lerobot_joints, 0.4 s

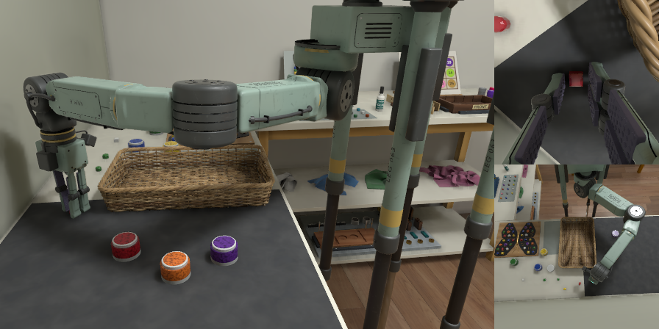R joints -44 95 92 91 85 88 80, 779 -13 24, 0 0 -100, -80 60 0, 26. Torso joints 610. Base. Camera 562 775 437, -19 -90 -40, -98 21 0
{"j1.pos": -44.4, "j2.pos": 95.5, "j3.pos": 92.2, "j4.pos": 91.4, "j5.pos": 84.6, "j6.pos": 87.7, "j7.pos": 80.3, "grip.pos": 22, "t1.pos": 610.1, "forward.pos": 0.0, "left.pos": 0.0, "turn_left.pos": 0.0}

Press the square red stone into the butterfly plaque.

{"j1.pos": -44.4, "j2.pos": 95.4, "j3.pos": 92.3, "j4.pos": 91.4, "j5.pos": 84.6, "j6.pos": 87.7, "j7.pos": 80.3, "grip.pos": 0, "t1.pos": 610.1, "forward.pos": -0.1, "left.pos": 0.0, "turn_left.pos": 0.0}
